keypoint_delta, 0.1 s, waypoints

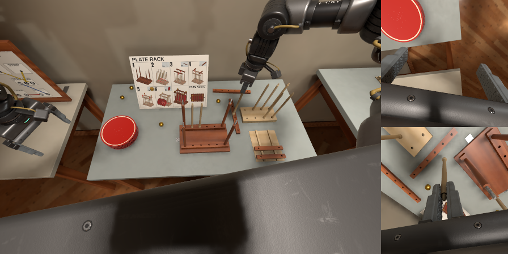R 234 511 470, 0 100 0, -46 0 -89, 9. L -439 440 210, 0 100 0, -33 0 -94, 110. Base. Head -11 61. Camera 1573, 0 88 48, 100 0 0

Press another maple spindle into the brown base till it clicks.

R424500485496500490504500505 L499500500502500501503499501 B500500500
